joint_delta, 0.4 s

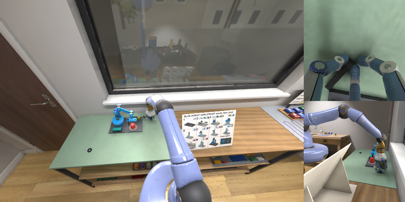R joints -10 67 2 63 -5 48 -148, 657 104 819, 4 -3 -100, -95 31 -5, 13, tips 0 -21 150, 13 8 147, -6 5 144. Torso joints 592. Base. Camera 24 145 1624, 75 -6 -66, -8 -100 0

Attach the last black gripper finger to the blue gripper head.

R504455505545501500504487t500504499i500500500m503494497 B500500500
